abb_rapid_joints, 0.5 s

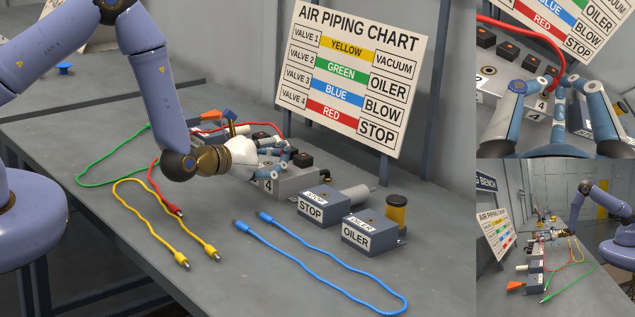R joints -12 49 -16 119 -26 -73 105, 668 98 90, 89 42 -17, 43 -90 2, 8, tips 0 -14 146, 10 8 144, 0 10 142. Torso joints 530. Base. Camera 317 -1325 714, 16 90 -40, 98 -17 1
MoveAbsJ [-12.5,49.2,-15.7,118.7,-25.9,-73.1,105.2], vmax, fine, tool0;
g_MoveTo 8.5;
Set_thumb [0.0,-13.6,146.2];
Set_index [10.2,8.3,144.0];
Set_middle [-0.3,10.0,141.6];
Set_torso [529.6];
Set_base [0.0,0.0,0.0];

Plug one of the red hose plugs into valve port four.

MoveAbsJ [-12.3,50.1,-15.5,118.4,-25.7,-73.4,105.0], vmax, fine, tool0;
g_MoveTo 30.3;
Set_thumb [0.0,19.4,123.2];
Set_index [-22.1,-13.1,113.1];
Set_middle [22.6,-13.2,114.3];
Set_base [0.1,0.2,0.0];
